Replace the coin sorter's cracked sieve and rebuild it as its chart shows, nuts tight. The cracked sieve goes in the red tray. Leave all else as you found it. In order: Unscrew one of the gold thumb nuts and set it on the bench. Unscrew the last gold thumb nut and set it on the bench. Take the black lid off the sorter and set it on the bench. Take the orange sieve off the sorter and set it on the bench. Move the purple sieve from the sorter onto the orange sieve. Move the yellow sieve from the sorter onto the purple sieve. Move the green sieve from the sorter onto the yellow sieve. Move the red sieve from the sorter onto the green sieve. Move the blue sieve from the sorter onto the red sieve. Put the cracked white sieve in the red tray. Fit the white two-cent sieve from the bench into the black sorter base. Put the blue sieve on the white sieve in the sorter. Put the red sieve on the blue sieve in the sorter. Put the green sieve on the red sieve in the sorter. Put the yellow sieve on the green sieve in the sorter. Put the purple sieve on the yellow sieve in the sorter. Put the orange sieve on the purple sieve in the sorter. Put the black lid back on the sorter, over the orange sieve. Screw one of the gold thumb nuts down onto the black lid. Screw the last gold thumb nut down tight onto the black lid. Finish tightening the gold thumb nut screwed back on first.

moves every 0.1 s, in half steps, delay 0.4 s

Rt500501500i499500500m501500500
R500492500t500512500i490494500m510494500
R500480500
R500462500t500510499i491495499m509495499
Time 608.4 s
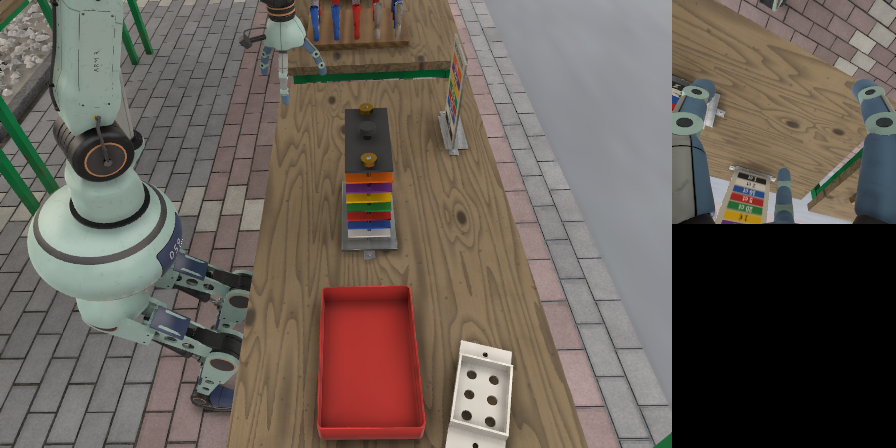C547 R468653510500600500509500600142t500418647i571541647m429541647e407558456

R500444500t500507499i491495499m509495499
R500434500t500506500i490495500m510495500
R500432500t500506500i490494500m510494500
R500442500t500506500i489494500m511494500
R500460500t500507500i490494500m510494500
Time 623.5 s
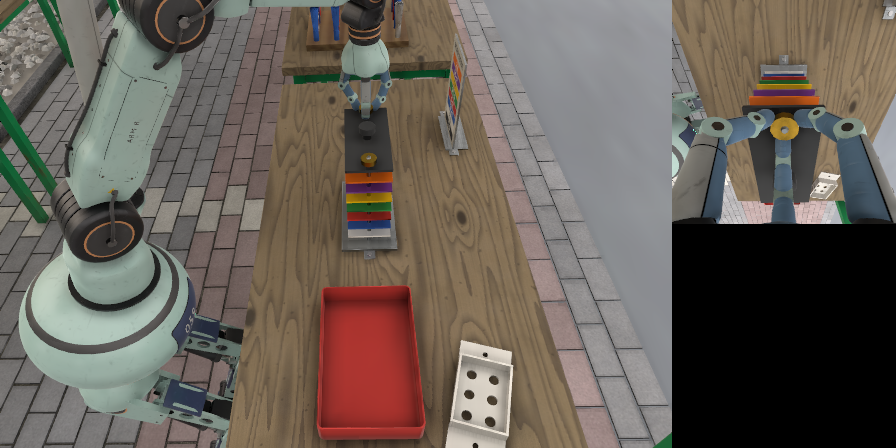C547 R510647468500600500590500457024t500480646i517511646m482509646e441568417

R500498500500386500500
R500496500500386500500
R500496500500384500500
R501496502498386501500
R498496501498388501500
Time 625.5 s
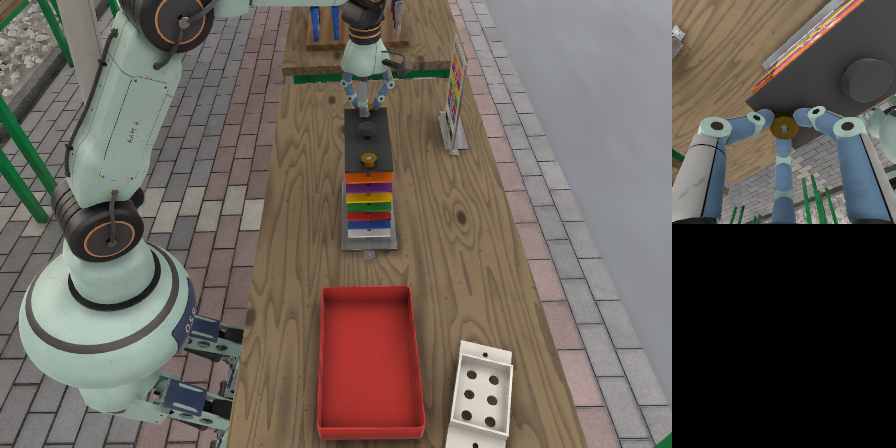C547 R511647469500600500406500465024t500480646i518509646m483509646e441568417

R500496500500594500500t500496500i503502500m497502500
R500498500500614500500t500496499i504503499m496502499
R498502501500616500500
R498502501500618500500
R500500500500618500500t500499501m498501501
R500500500500618500500t500498501i501501501m498501501
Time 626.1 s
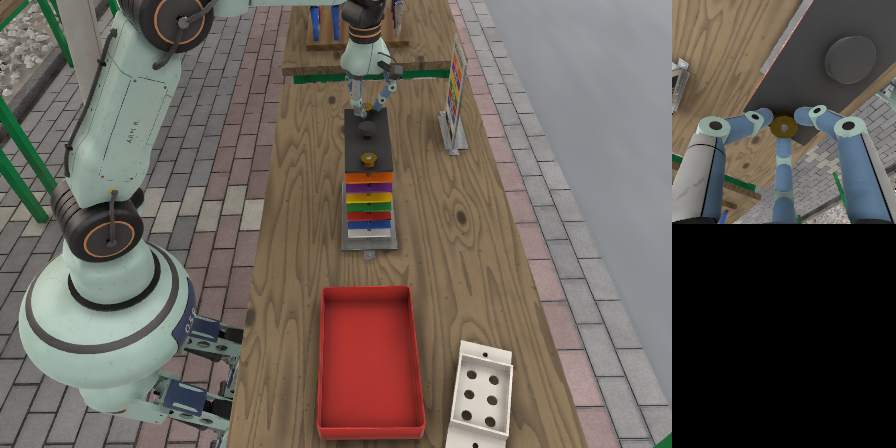C547 R511646468500600500400500501028t500478646i520510646m481511646e441568417

R500500500500616500500
R500500500500616500500m499501500
R500500500502618499500
R500500500502618499500
R500500500500616500500
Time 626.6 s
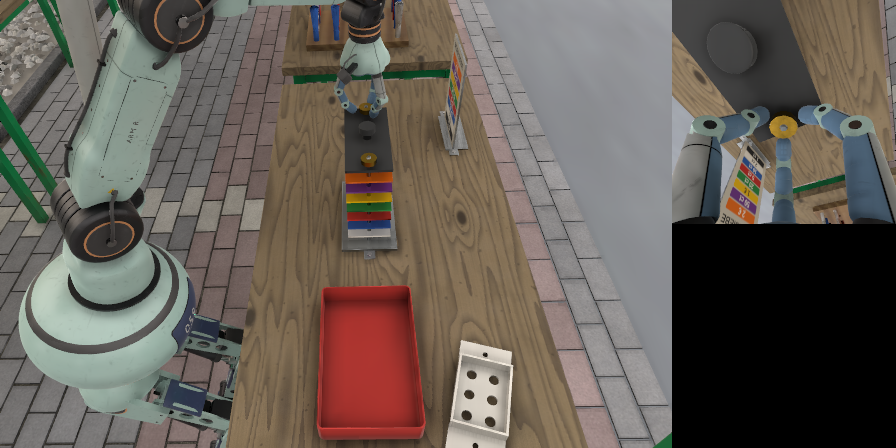C547 R510646468500600500456500590036t500474646i523513646m477513646e441568417

R500500500500616500500
R500500500500616500500
R500500500500618500500
R500500500502618499500
R500500500502618499500
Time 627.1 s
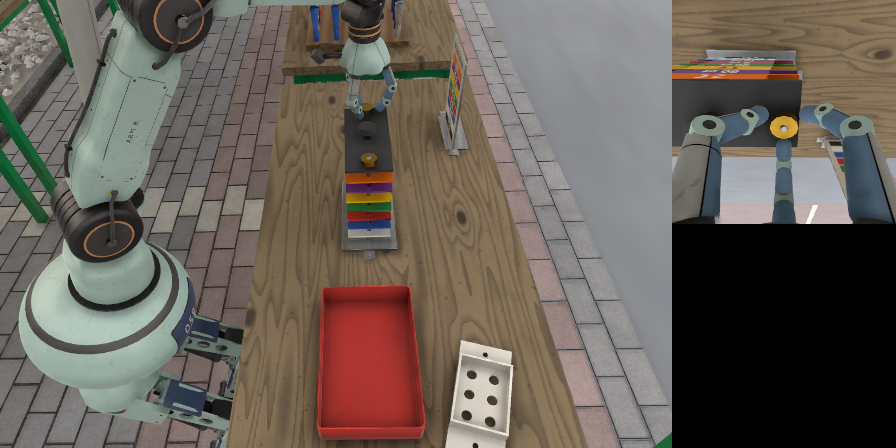C547 R510646468500600500559500580038t500473647i524513647m476513646e441568417

R500500500500616500500
R500500500500616500500
R500500500499618498500
R500500500499618498500
R500500500502616499500
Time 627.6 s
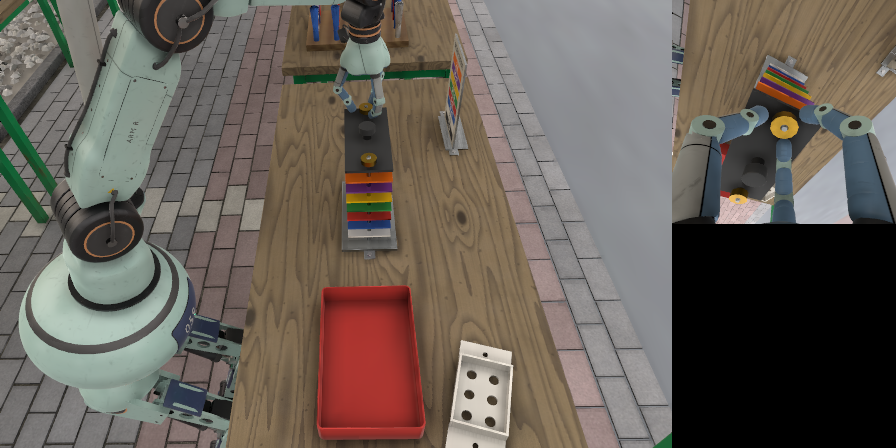C547 R510646468500600500599500483038t500473647i524513647m476514646e441568417

R500500500502616499500
R500500500500616500500
R500500500500616500500
R500500500500610500500
R500500500500568500500
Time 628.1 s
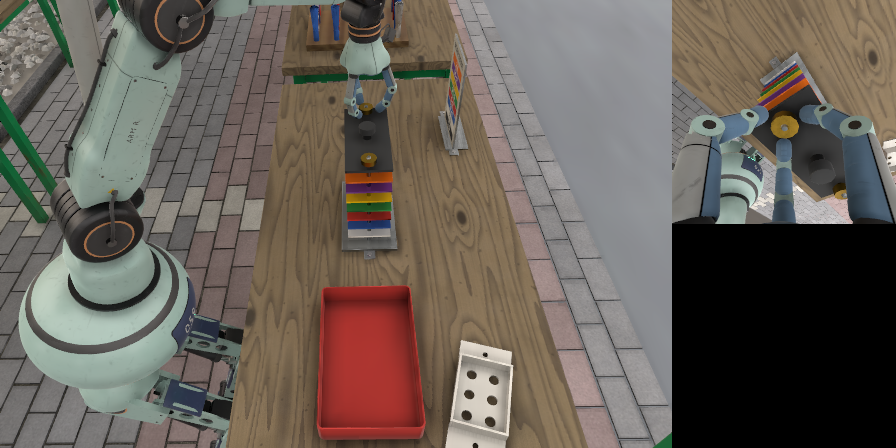C547 R510646468500600500530500405038t500473647i524513647m476514646e441568417

hold
hold
hold
Rt500511500i490495500m510495500
R500500500500496500500t500503499i496498498m503498499
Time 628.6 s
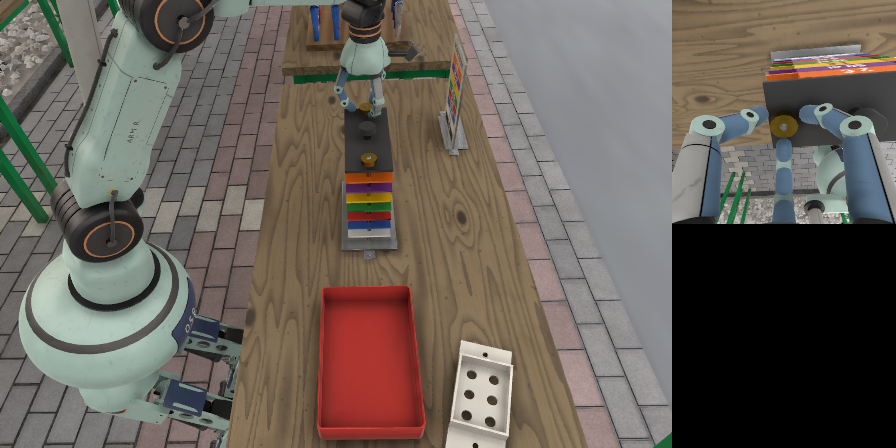C547 R510646468500600500440500420038t500473647i524513647m476514646e442568417

Rt500504500i496498500m503498500
R500500500500496500500m504498500
R500500500500496500500t500499500i501500500m503498500
R500500500500488500500t500499500m504498500
R500500500500450500500t500503499i496498499m502499499
R500500500500408500500t500507498i492495497m506497497
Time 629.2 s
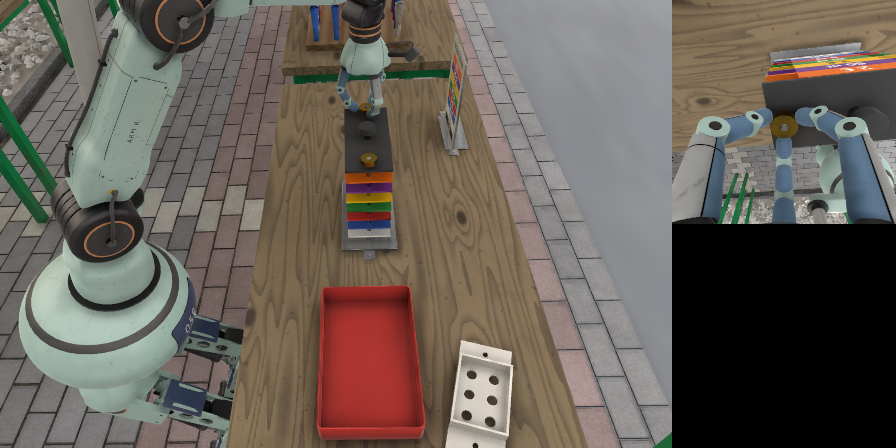C547 R510646468500600500441500420028t500477646i519511646m481511646e442568417

R502500499500386500500t500509497i489494496m510495495
R502500499500382500500t500508497i489493495m511495495
R500500500500384500500t500508496i488492494m513495494
R500498500500384500500
R500498500500384500500t500508497i489492494
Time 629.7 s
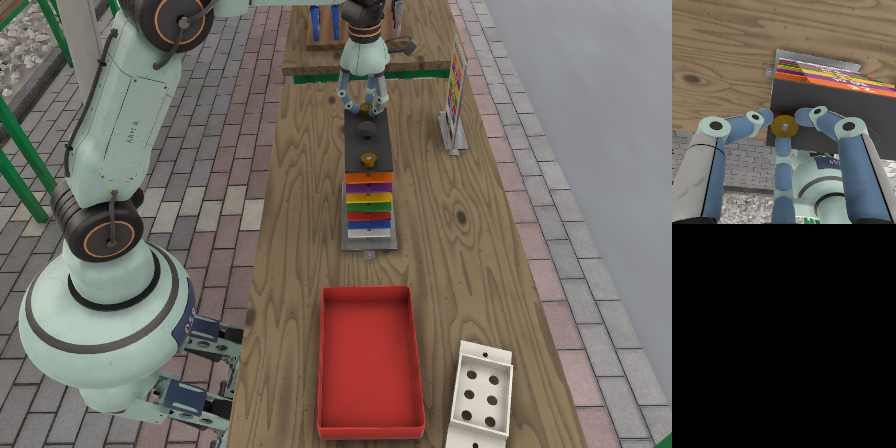C547 R510646468500600500474500403025t500479646i518511646m482509646e441568417

R500500500500382500500m513496494
R500498500498384501500
R500498500498384501500
R501500502500382500500
R500498500500382500500
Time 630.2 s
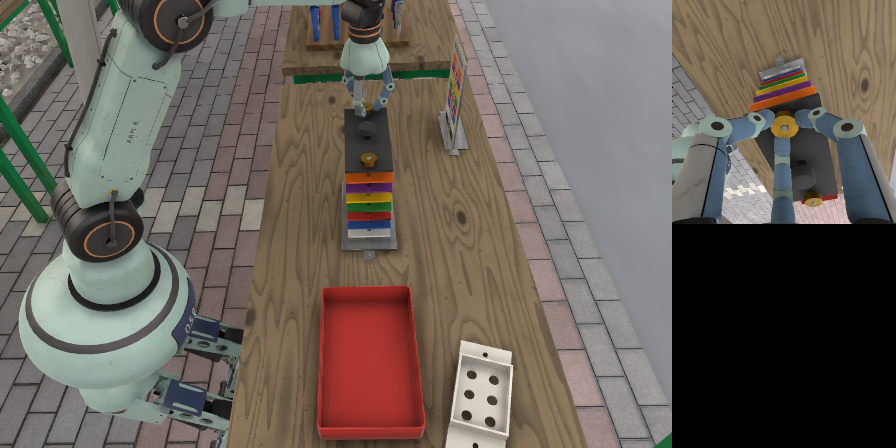C547 R510646468500600500574500433023t500481646i517511646m482508646e441568417

R500498500498386501500
R501500502498384501500i489491494m514497494
R501500502501382502500
R498498501501384502500
R498498501498384501500
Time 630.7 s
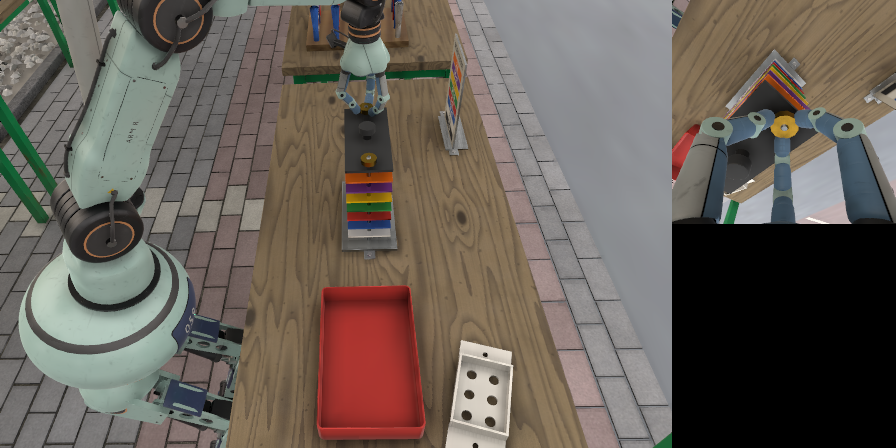C547 R510646468501600500594499535023t500481646i517511646m482508646e441568417

R498500501498384499500
R498500501500382500500
R498498501501384502500
R498498501500386500500
R498500501500384500500
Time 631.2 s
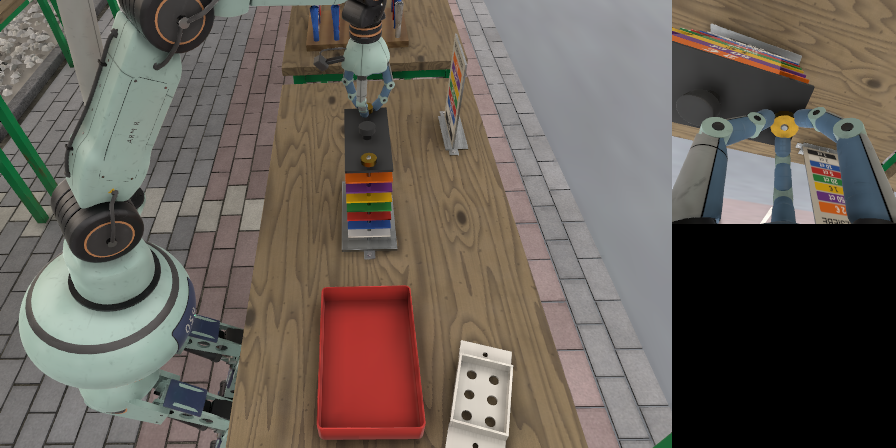C547 R511646468500600500512500599023t500481646i517510646m483508646e441568417

R498500499498384501500
R499500498498384501500
R499498498500384500500
R499498498500392500500
R499500498500432500500
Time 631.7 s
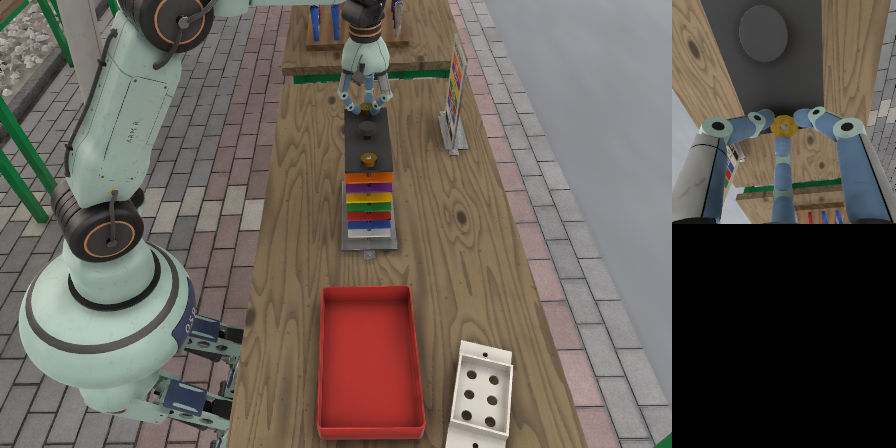C547 R511646469500600500417500556023t500480646i517510646m483508646e441568417

hold
R499500498500496500500
Ri489493494m514498494
hold
Rt500506497i491494496m510498496
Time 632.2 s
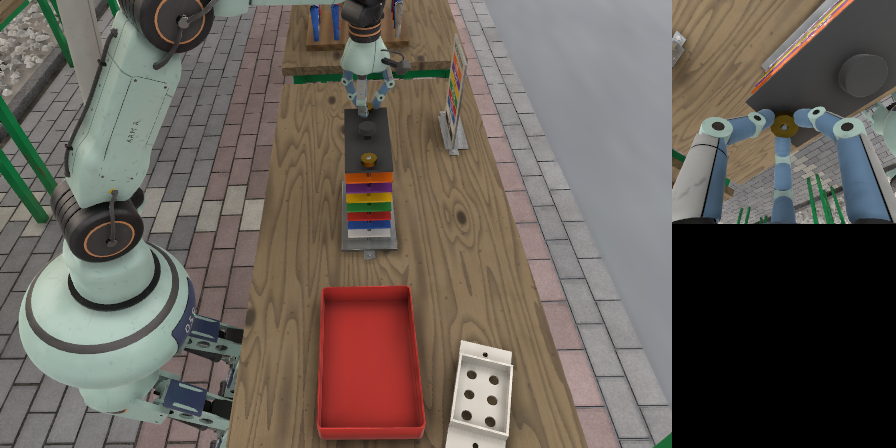C547 R510646469500600500406500466023t500480646i517510646m483508646e441568417

R499500498500502500500t500502499i497498499m503499499
R499500498500512500500t500499500i501500500m499500500
R499500498500552500500t500497500i503502500m497502500
R500500500500594500500t500495500i504503500m496503500
R500500500500614500500t500494500i505504500m494504500
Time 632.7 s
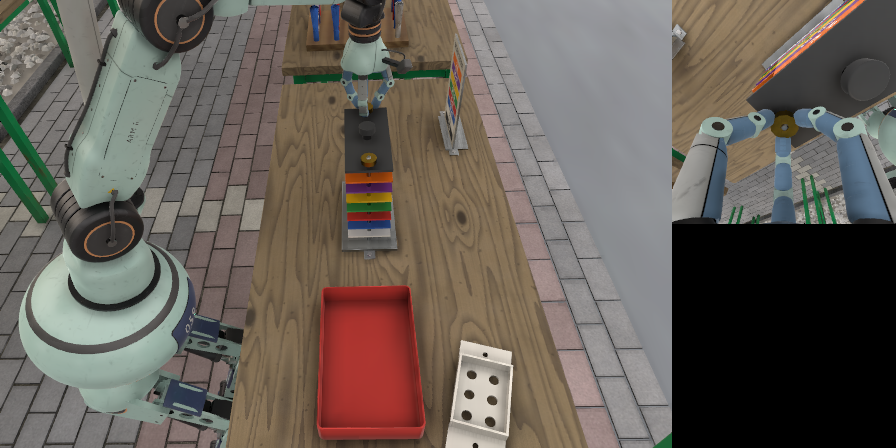C547 R510646469500600500407500464023t500480646i517510646m483509646e441568417

R500500500500618500500i504502500m496503500
R500500500500618500500t500498500
R500500500500616500500m499501500
R500500500500616500500
R500500500502616499500m500501500
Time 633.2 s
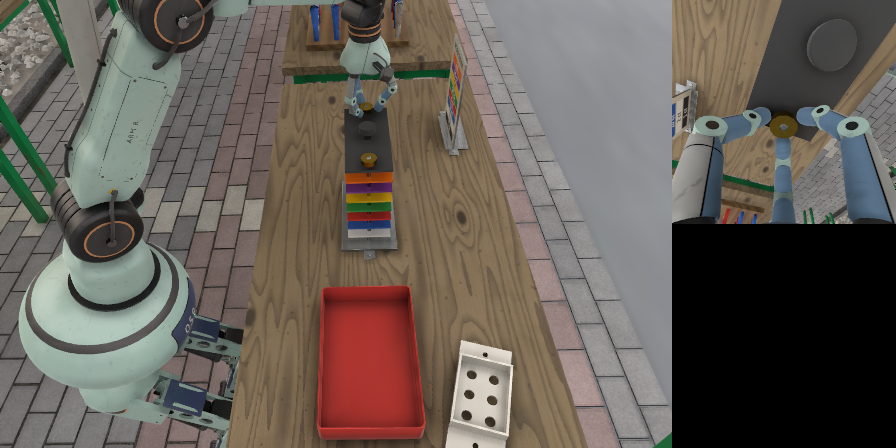C547 R510646468500600500402500522033t500475646i521513646m479511646e441568417

R500500500502616499500
R500500500500616500500
R500500500500616500500
R500500500500618500500
R500500500500618500500
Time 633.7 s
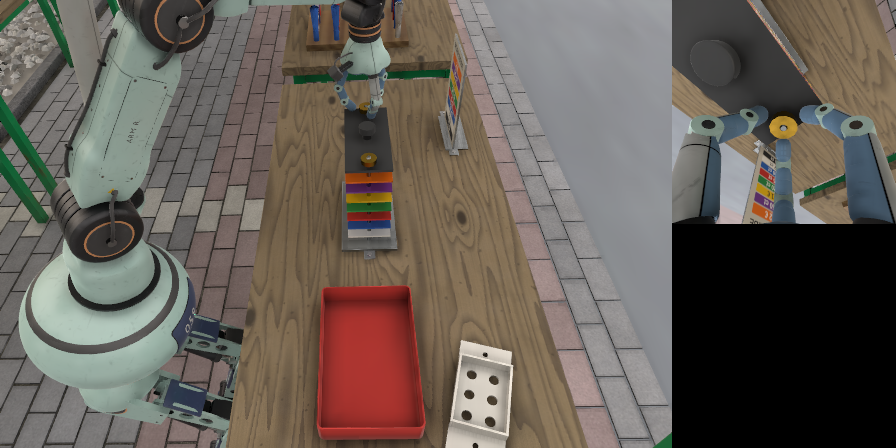C547 R510646468500600500476500597039t500472646i524514646m476513646e441568417

R500500500500616500500
R500500500502616499500
R500500500502618499500
R500500500500616500500
R500500500500618500500
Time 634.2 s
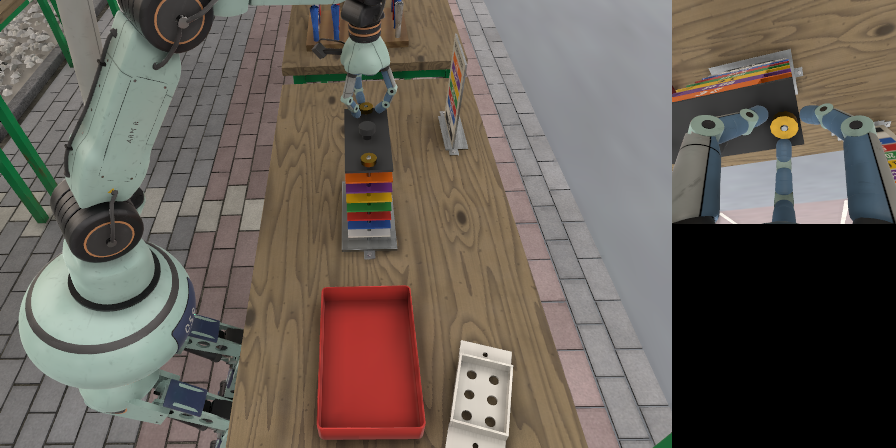C547 R510646468500600500575500566039t500472646i524514646m476514646e441568417

R500500500500618500500
R500500500500616500500
R500500500499618498500
R500500500499618498500
R500500500502616499500
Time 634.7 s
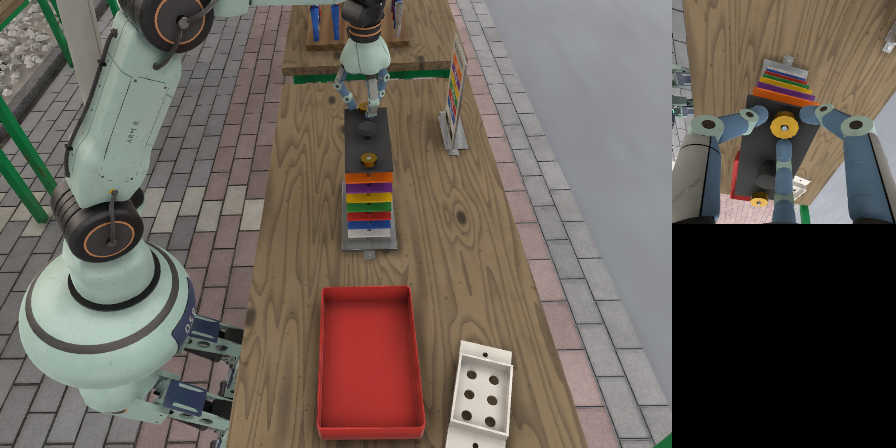C547 R510646468500600500593500463039t500472646i524514646m476514646e441568417

R500500500502616499500
R500500500500616500500
R500500500500610500500
R500500500500568500500
R500500500500526500500
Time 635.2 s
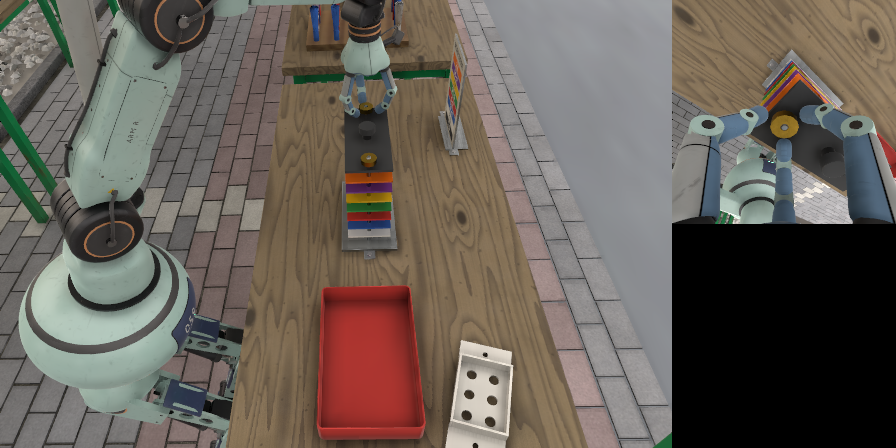C547 R510646468500600500509500400039t500472646i524514646m476514646e441568417

hold
hold
R500500500500498500500t500505500i495498500m505497500
R500500500500496500500t500511500i490495500m510494500
R500500500500494500500t500501500i498499500m502499500
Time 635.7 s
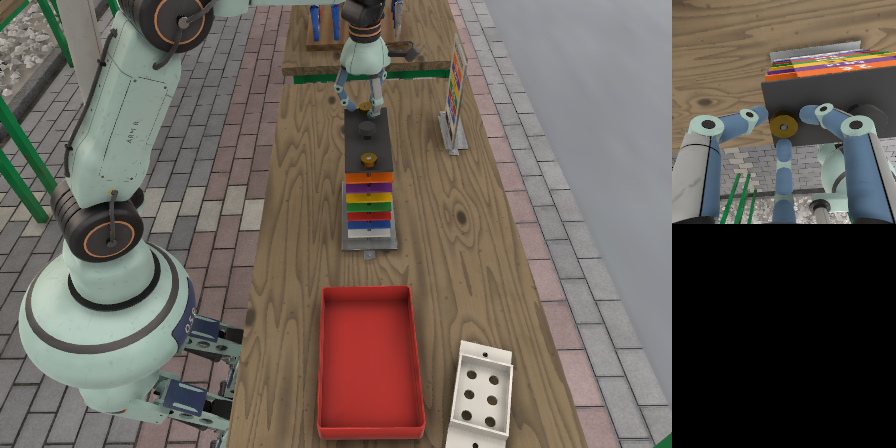C547 R510646468500600500439500421039t500472646i524514646m476514646e441568417

Rt500505498i494496497m506496497
R500500500500496500500t500507496i491494495m509495495
R500500500500488500500t500510496i489493494m511494494
R500498500500450500500t500508497i490494495m510495495
R500498500500408500500
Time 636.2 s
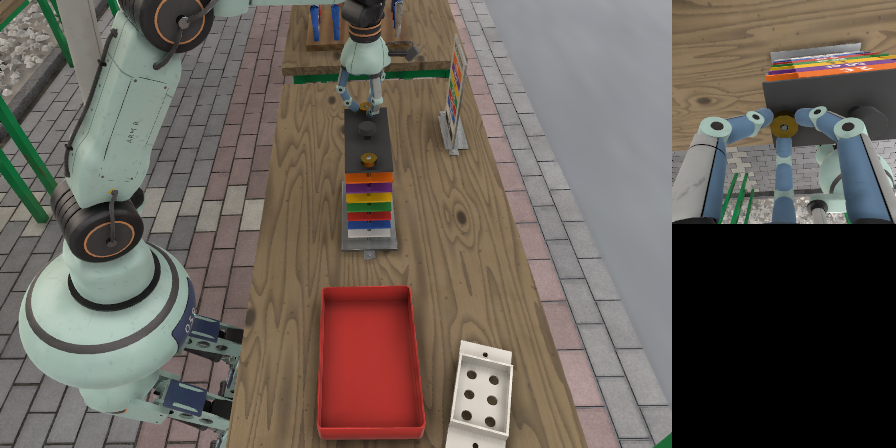C547 R510646468500600500441500419028t500477647i519511647m481511647e441568417

R500498500500388500500t500506498i492494497m509496497
R500498500500382500500t500507497i491493496m510495496
R500498500500382500500
R500498500500384500500
R500498500500384500500m511496495
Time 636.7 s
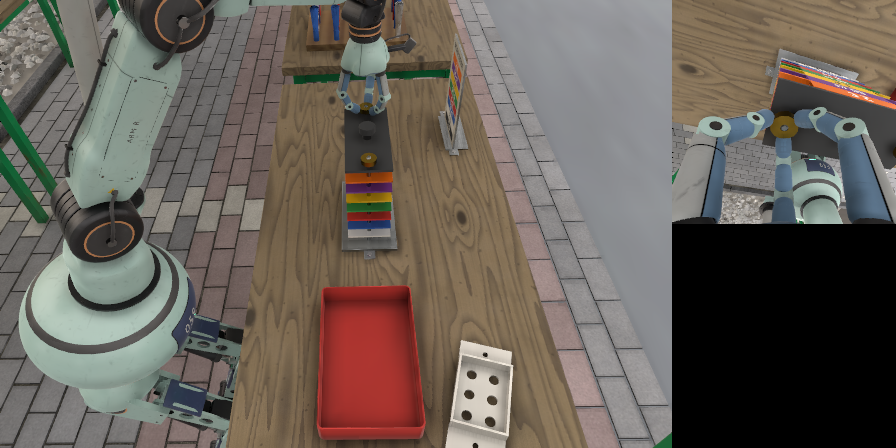C547 R510646468500600500485500401024t500480645i517511645m483509645e441568417

R500500500500382500500
R500500500498382501500
R500498500498382501500
R500498500500382500500
R500498500500384500500
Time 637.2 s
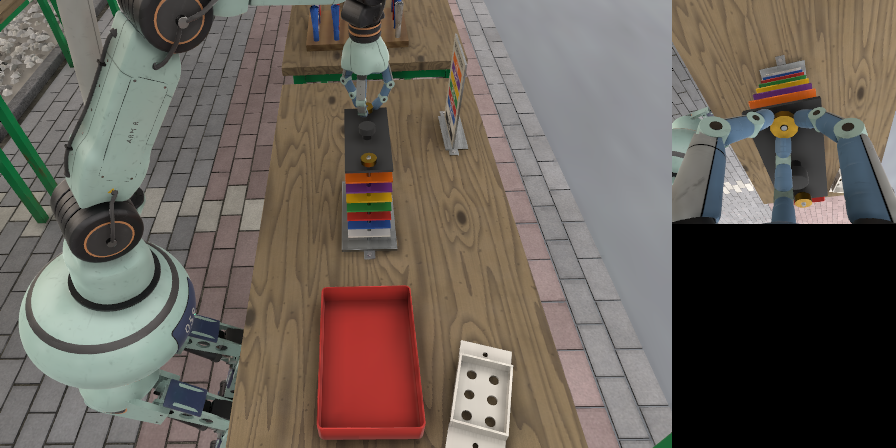C547 R510646468500600500581500441024t500480646i517511646m483509645e441568417

R500498500498384501500
R500500500498382501500
R500500500501384502500
R500498500501382502500
R500498500498382501500
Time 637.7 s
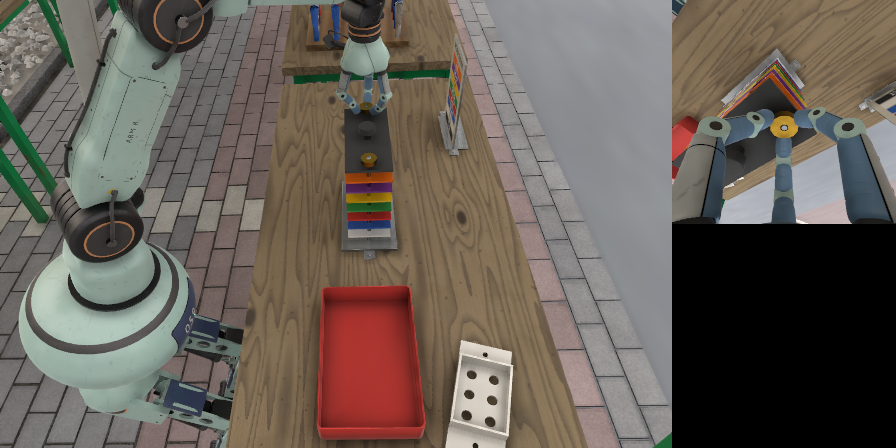C547 R511646468501600500589500545024t500480646i517510646m483509645e441568417

R498498501499382498500
R498498501500384500500
R500498500498384501500
R500500500498382501500
R500500500500384500500
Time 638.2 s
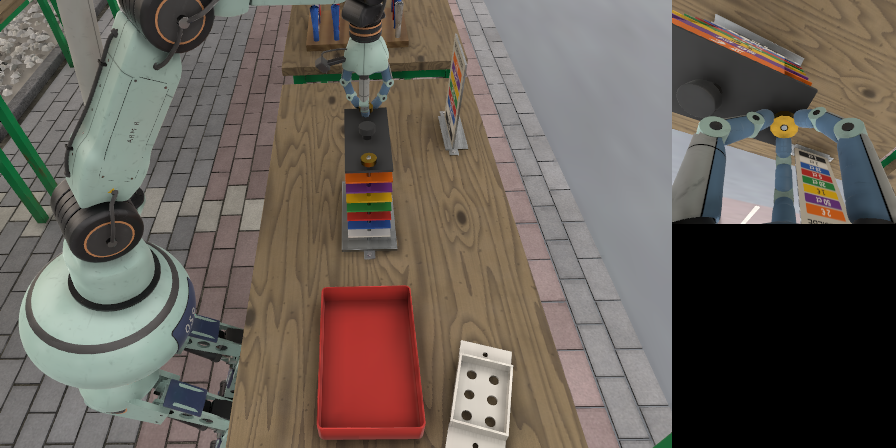C547 R511646468500600500500500600024t500479646i517510646m483509645e441568417

R500498500500384500500
R500498500500386500500
R500500500500384500500
R500498500500390500500
R500498500500432500500i491493495m511497495
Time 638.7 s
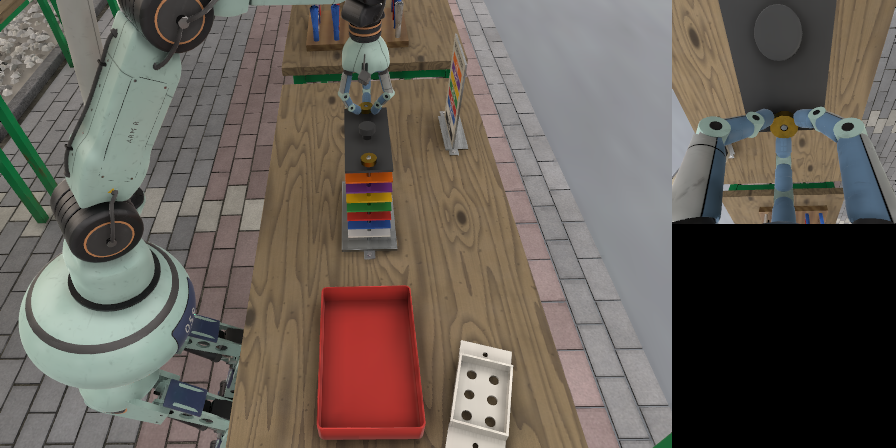C547 R511646468500600500412500547024t500479646i517510646m483509645e441568417

R500500500500474500500
hold
hold
R500498500500502500500t500506498i493495496m508497497
R500498500500512500500t500502499i497498499m503499499
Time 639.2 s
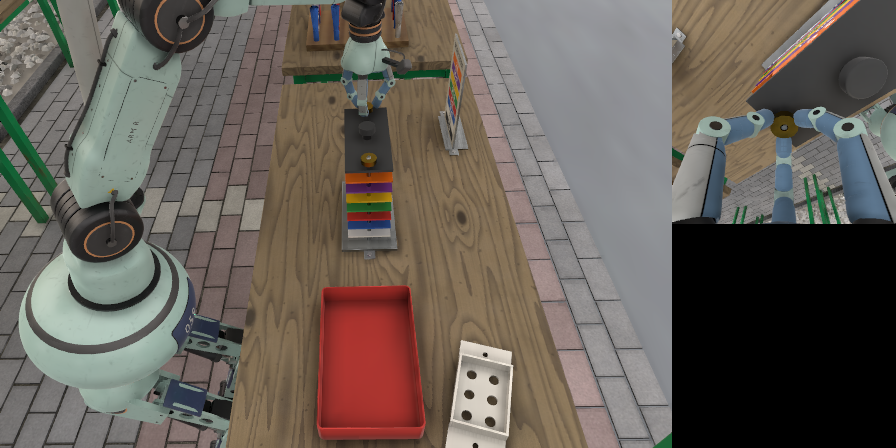C547 R511646468500600500406500465024t500479646i517510646m483510645e441568417

R500500500500552500500t500499500i501501500m499500500
R499500498500594500500t500497500i502502500m497501500
R500500500500614500500t500496500i503503500m496501500
R500500500500618500500
R500500500500616500500
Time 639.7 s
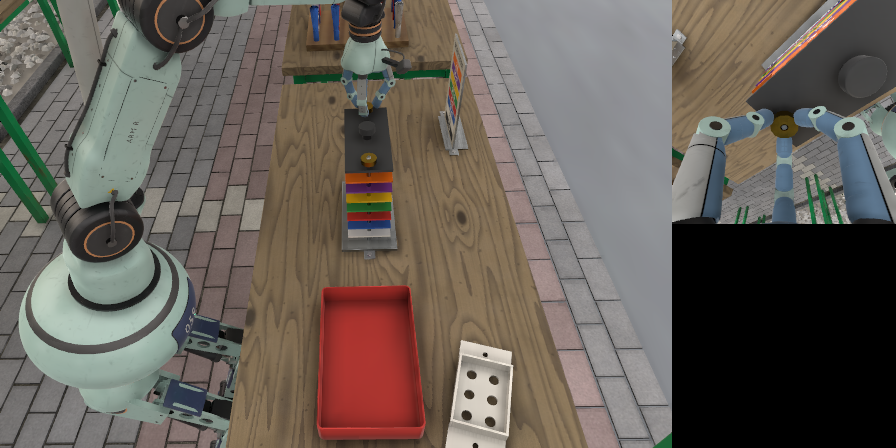C547 R511646468500600500404500472025t500479646i518510646m483511646e441568417

R500500500500616500500t500499500i502501500m498501500
R500500500500616500500t500498500m498502500
R500500500500616500500t500498501m498502501
R500500500500616500500i501501501m498501501
R500500500500616500500
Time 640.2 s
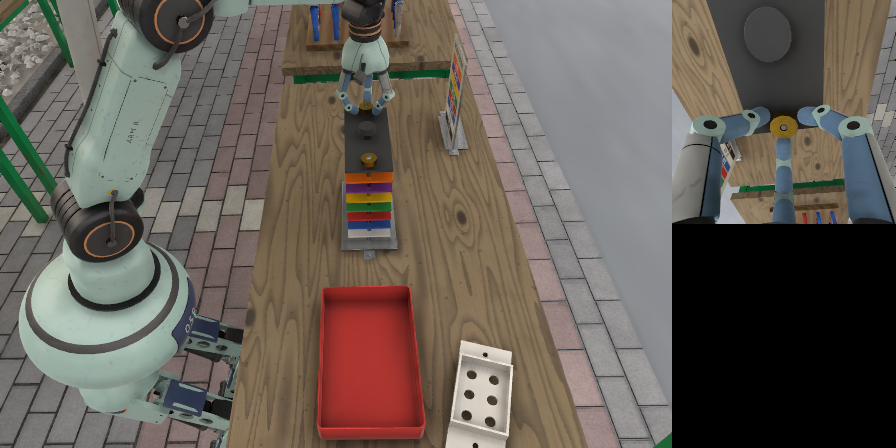C547 R511646468500600500429500570033t500475646i522513646m479512646e441568417

R500500500500616500500
R500500500500616500500
R500500500499618498500
R500500500501618498500
R500500500502616499500
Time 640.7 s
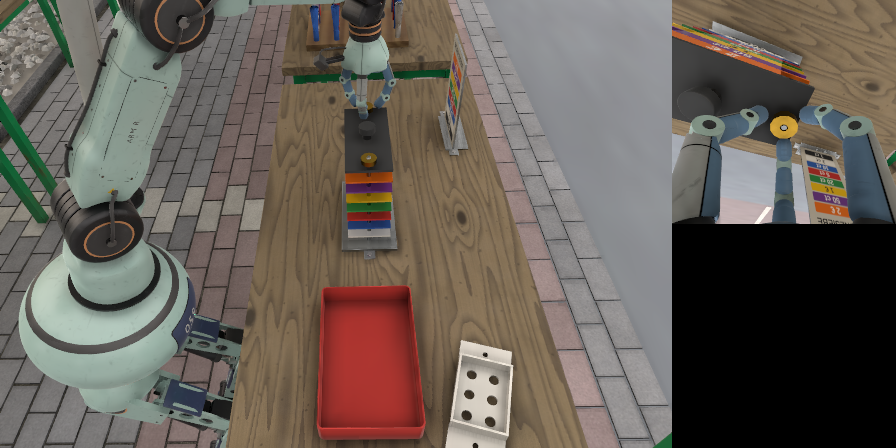C547 R510646468500600500530500595038t500473647i523514647m477513647e441568417

R500500500500616500500
R500500500500616500500
R500500500502616499500
R500500500502616499500
R500500500500618500500
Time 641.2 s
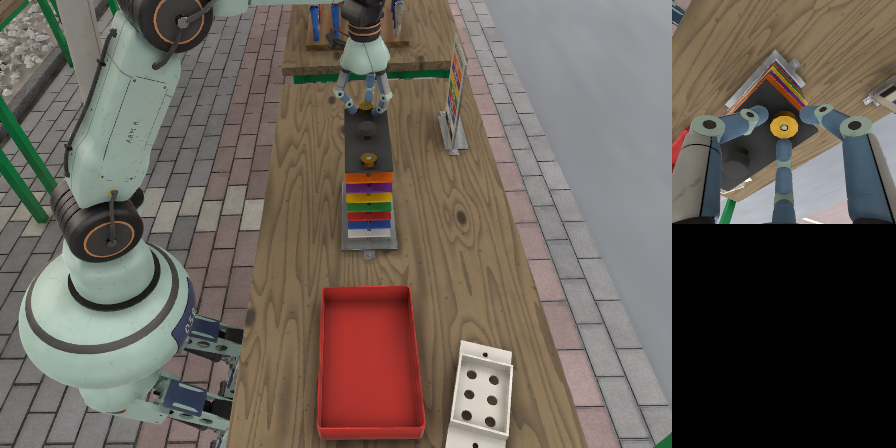C547 R510645468500600500599500517038t500473647i523514647m477513647e441568417

R500500500500618500500
R500500500500618500500
R500500500500618500500
R500500500499616498500
R500500500499616498500
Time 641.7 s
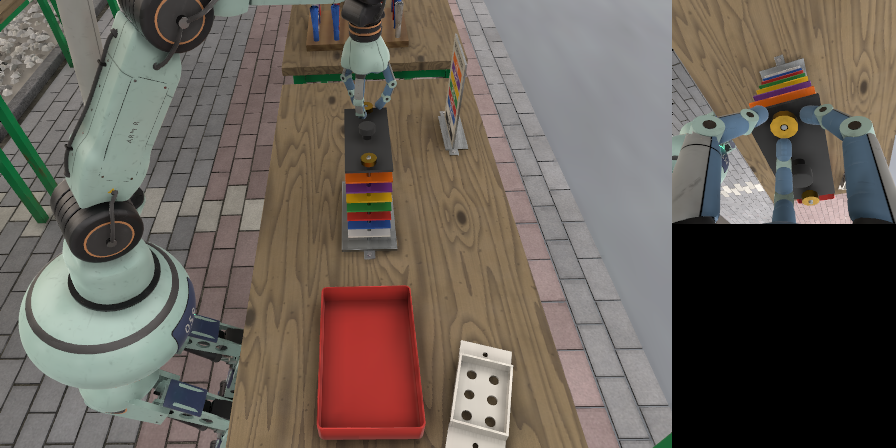C547 R510646468500600500560500420038t500473647i523514647m477513647e441568417

R500500500502608499500
R500500500500568500500
R500500500500524500500
hold
hold
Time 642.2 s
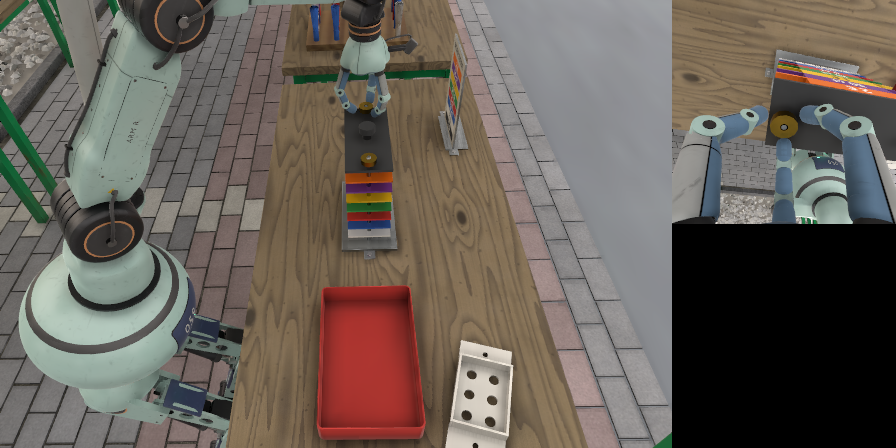C547 R510646468500600500456500410038t500473647i523514647m477513647e441568417

R500500500500498500500t500506500i494496500m505497500
R500500500500496500500t500503499i498498499m502499499
R500500500500496500500t500505498i493496497m507496497
R500500500500496500500t500505500i495497500m504498500
R500500500500496500500t500503501i497498501m502499501
R500500500500488500500t500498501i501501501m498501501
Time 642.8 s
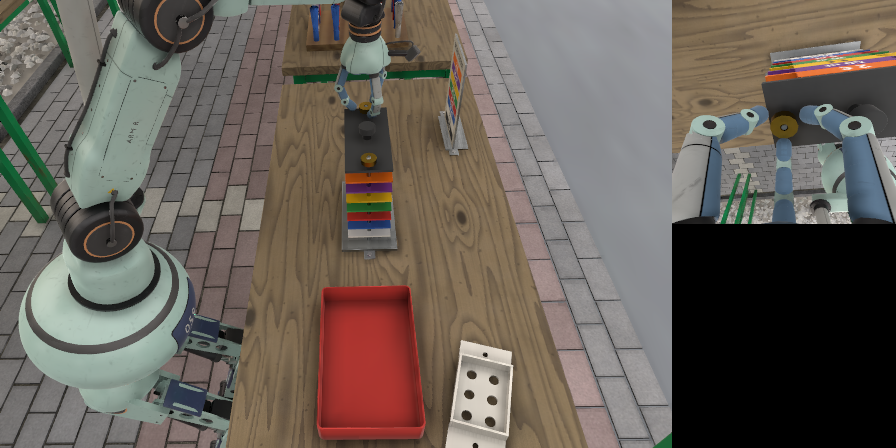C547 R511646468500600500439500421036t500474647i523513647m477513647e441568417

R500500500498448501500t500501498i496498497m503498498
R500502500498408501500t500506497i491495495m508496496
R500500500500388500500t500509496i489493494m511494495
R500500500500384500500
R500500500500382500500
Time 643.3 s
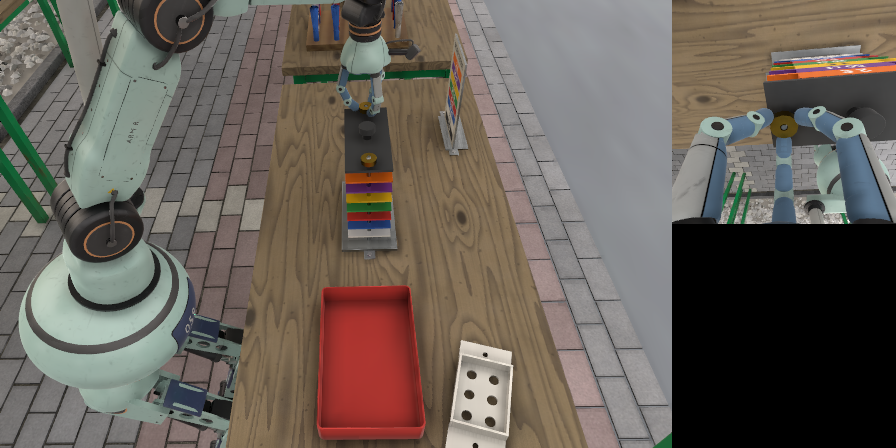C547 R511645468500600500444500417027t500478647i518511647m481511647e441568417

R500498500500384500500m511497495
R500498500501384502500
R500500500499382502500
R500500500500384500500
R500498500500384500500
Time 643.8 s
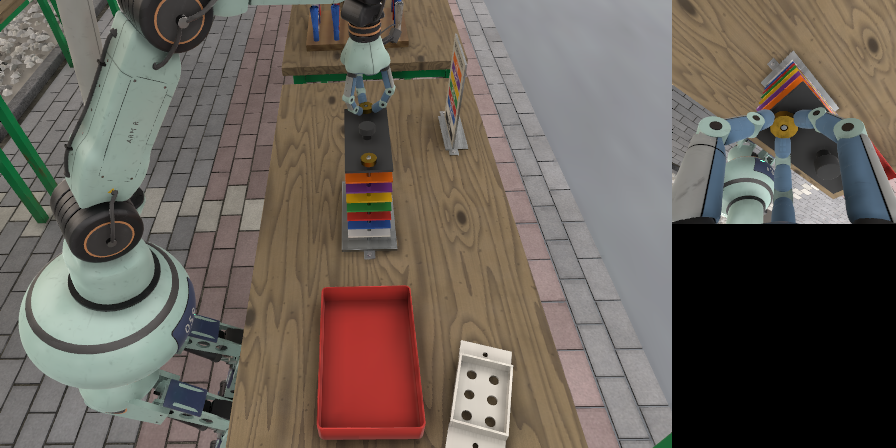C547 R511646468500600500539500408024t500480645i516511645m482509645e441568417

R500498500500384500500
R500500500498382501500
R500498500500382500500
R498498501500382500500
R498500501498384501500
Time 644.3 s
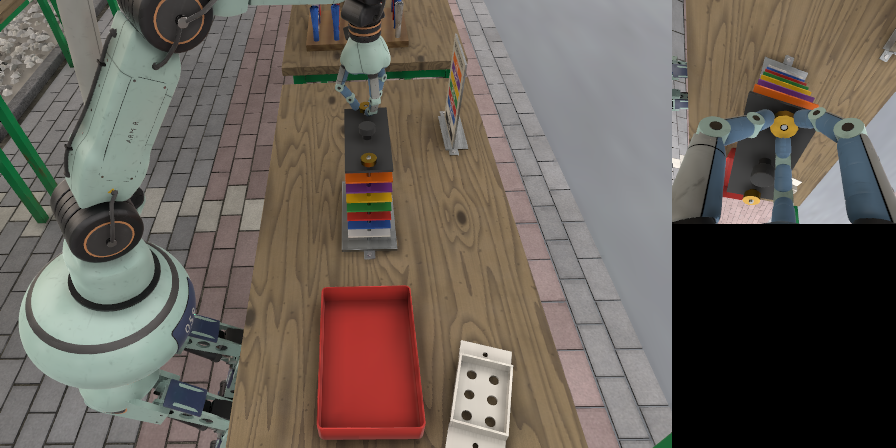C547 R511646468500600500600500491023t500480645i517510645m482509645e441568417

R500500500498382501500
R500498500500384500500
R500498500500382500500t500506498i491493495m511498496
R498500501498386501500
R498500501498384501500
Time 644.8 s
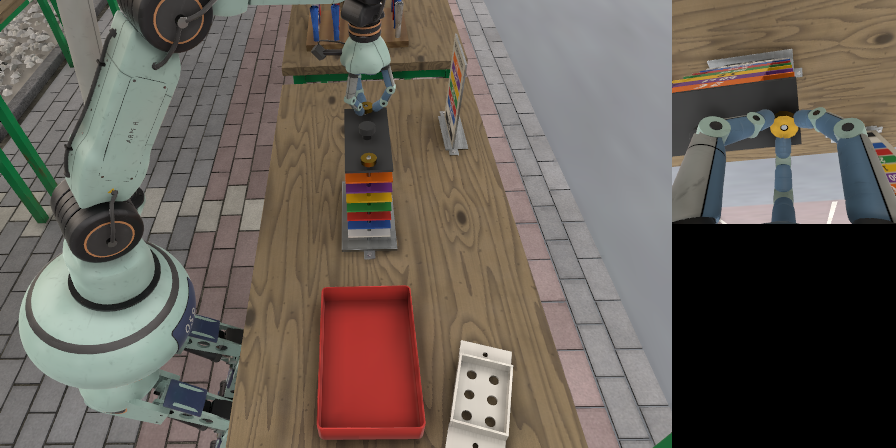C547 R511646468500600500553500585023t500480645i517511645m482509645e441568417

R500500500500382500500
R500500500500384500500
R500498500498384501500
R500500500498384501500
R499500498500384500500
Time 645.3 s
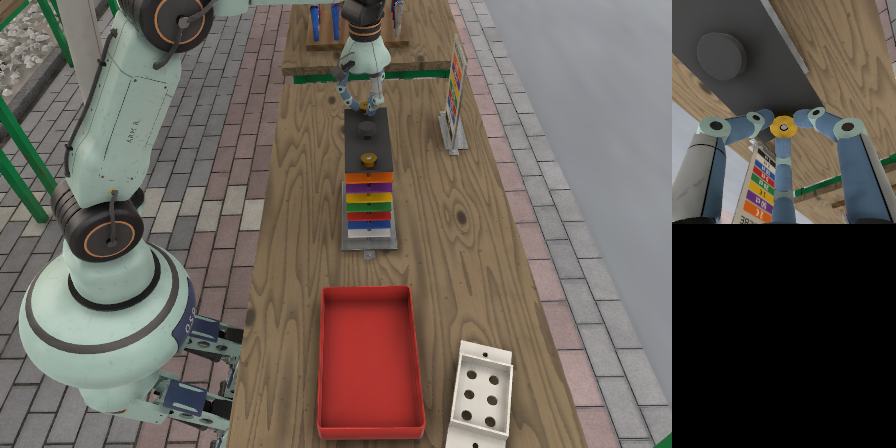C547 R511645468500600500448500586024t500480646i517510645m482509645e441568417

R499498498500390500500
R500500500500432500500
hold
Rt500504498i492495496m509499496
R499500498500500500500t500503498i494496497m507500497
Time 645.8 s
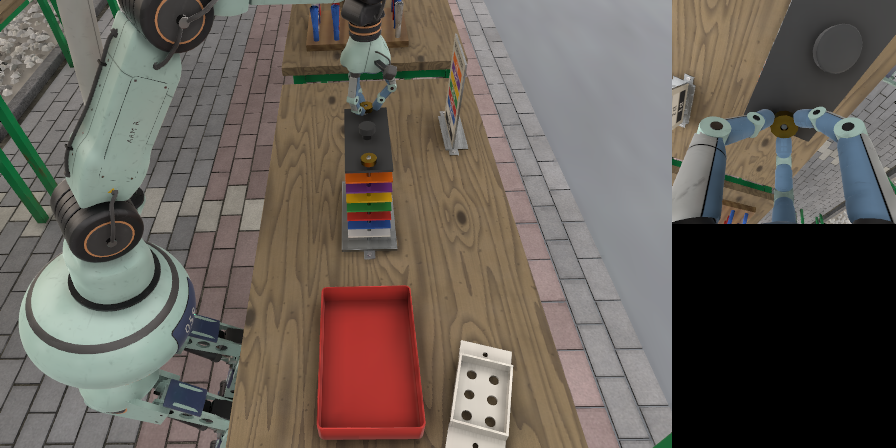C547 R511645468500600500400500494024t500480646i517510645m483510645e441568417

hold
Rt500503499i495497498m505500498
R500498500500502500500t500501500i498499500m502500500
R500498500500510500500t500499500i501501500m499500500
R500500500500548500500t500497500i503502500m498502500
R500500500500586500500t500496500i503502500m497502500
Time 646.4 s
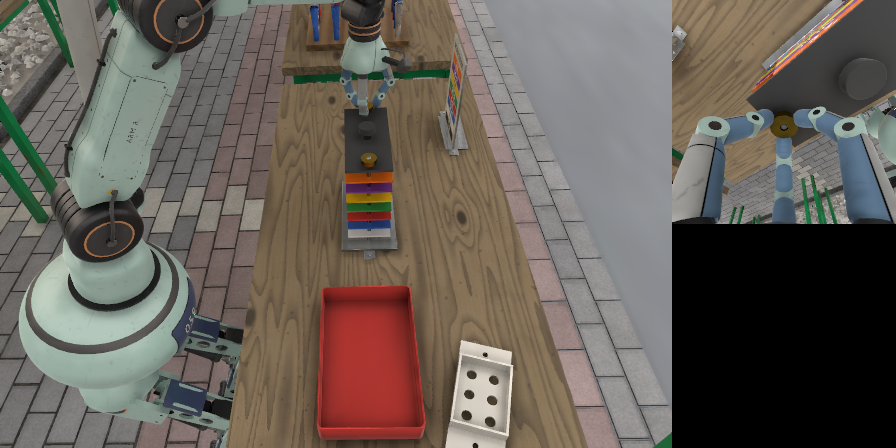C547 R510645468500600500407500465024t500479645i517510645m483510645e441568417

R500500500500602500500
R500500500500608500500i502501500m498501500
R500500500500608500500t500498500i502501500m498501500
R500500500500608500500t500498501i502501501m498501501
R500500500502608499500i502501501m498501501
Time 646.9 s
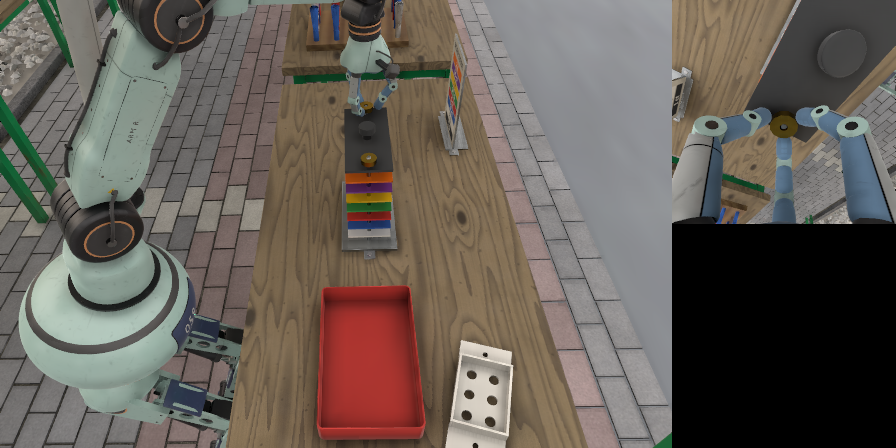C547 R510645468500600500400500508031t500476646i520512646m480512645e441568417

R500500500502610499500m498501501
R500500500500608500500
R500500500500608500500
R500500500500608500500
R500500500500608500500
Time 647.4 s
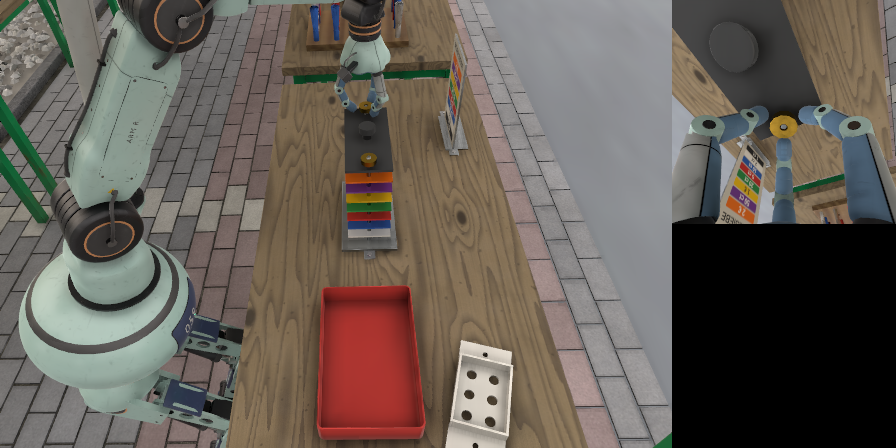C547 R510645468500600500454500589037t500473647i523513647m477513646e441568417

R500500500500608500500
R500500500500608500500
R500500500500608500500
R500500500502608499500
R500500500502610499500
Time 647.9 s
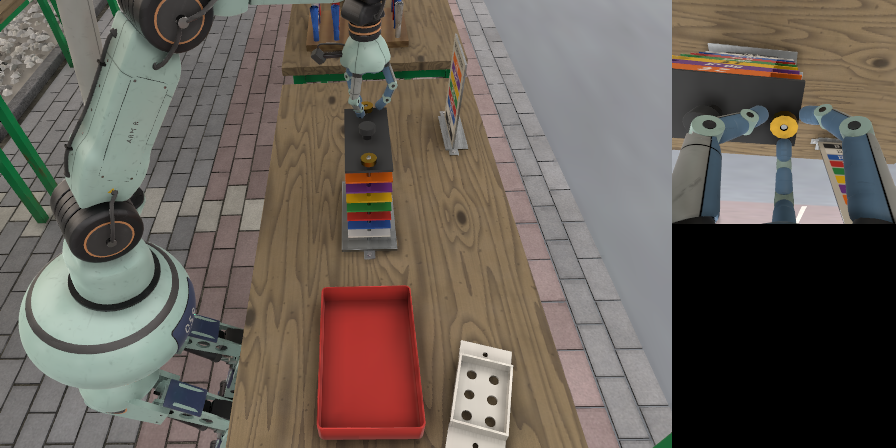C547 R510645468500600500552500586038t500473647i523514647m477514647e441568417

R500500500500602500500
R500500500500562500500
R500500500500522500500
hold
hold
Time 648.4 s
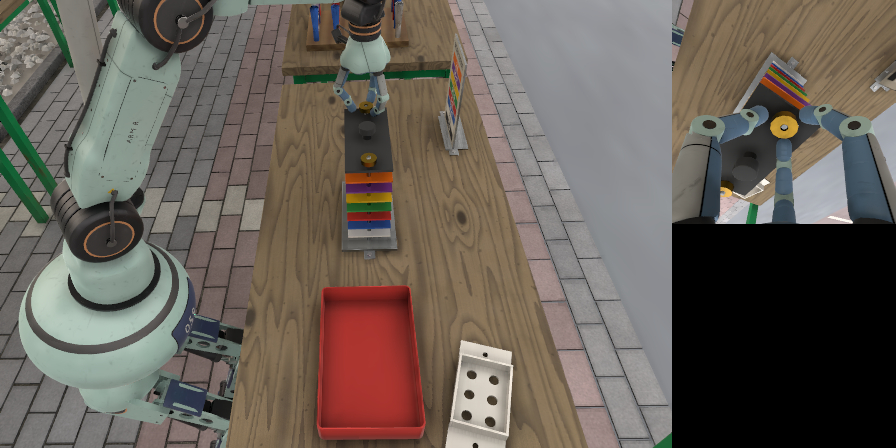C547 R510645468500600500600500501038t500473647i523514647m477514647e441568417

R500500500500496500500t500506500i495497500m505497500
Rt500503499i498499499m502499499
R500500500500496500500t500505499i493496498m506496498
R500500500500496500500t500505500i495497500m504498500
R500502500500496500500t500503501i497498501m503499501
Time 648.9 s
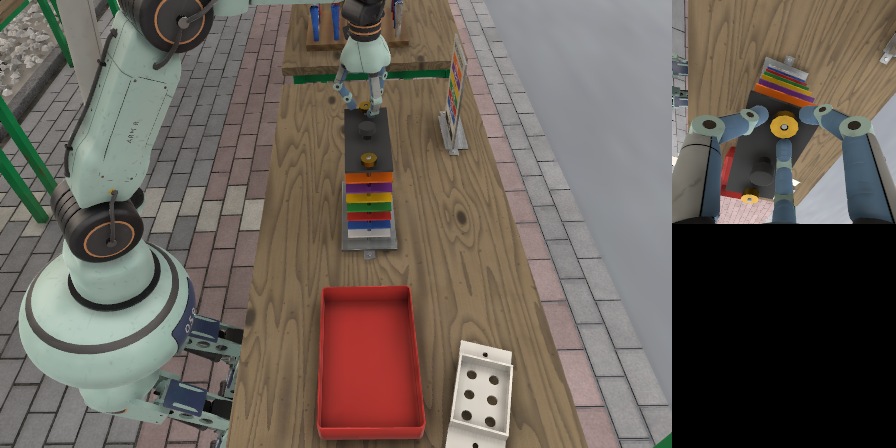C547 R510645468500600500599500483038t500473647i523513647m477514647e441568417

R500500500500488500500t500503501i502501501m498501501
R500500500500452500500t500501499i497498498m502498499
R500502500500412500500t500505497i491494495m507496496
R500500500500392500500t500509495i487492493m512493494
R500500500500390500500i489493495
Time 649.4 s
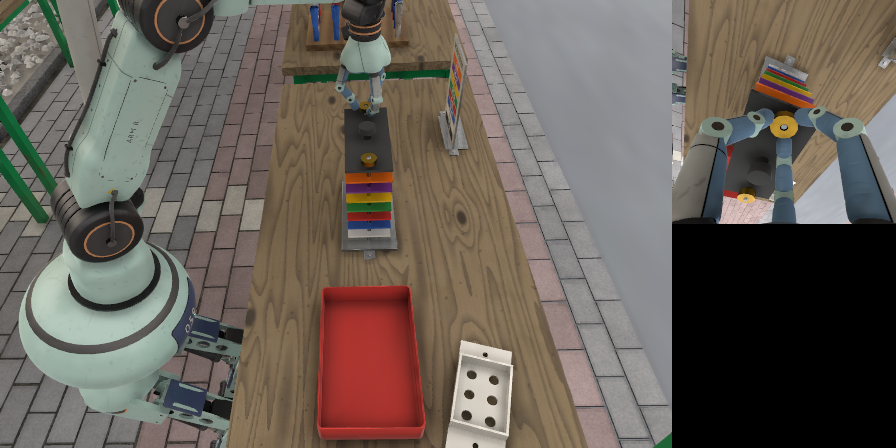C547 R510645468500600500599500488026t500479647i518511647m481511647e441568417

R500498500500390500500
R502498499500388500500
R502498499498386501500
R500498500498390501500i490495495
R500500500500390500500
